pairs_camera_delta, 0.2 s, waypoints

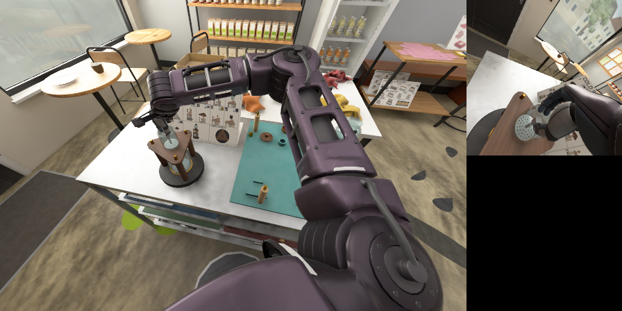R -222 -80 508, -2 61 79, -67 -60 44, 20, tips 12 25 104, 20 56 105, 6 59 105, -8 34 56, -18 33 50. Base. Head -28 52. Camera 1396, 0 -62 -78

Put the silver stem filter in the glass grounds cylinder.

position x=+0 y=-5 z=-8 rotation rx=-0.1 ry=+0.0 rz=-0.1 grip=-13 thumb thumb_x=+1 thumb_y=+9 thumb_z=-2 index index_x=+0 index_y=-4 index_z=-1 middle middle_x=+0 middle_y=-6 middle_z=-1 ring ring_x=+0 ring_y=+0 ring_z=-3 little little_x=+0 little_y=+0 little_z=-2 | base forward=+0 left=+0 turn_left=+0.0
